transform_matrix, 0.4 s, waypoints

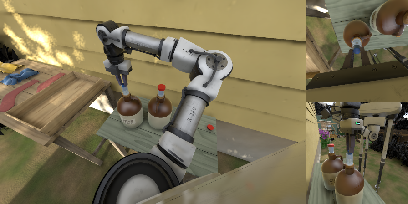R 698 1 351, 0 0 -100, -54 -84 0, 21. Camera 245 -23 687, 63 -19 -75, -29 -96 0
matrix: 0.843 -0.538 0.000 0.698 -0.538 -0.843 -0.001 0.001 0.001 0.001 -1.000 0.351; gripper: 0.021

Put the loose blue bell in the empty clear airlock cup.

matrix: 0.842 -0.539 0.001 0.698 -0.539 -0.842 -0.001 0.001 0.001 0.000 -1.000 0.344; gripper: 0.026
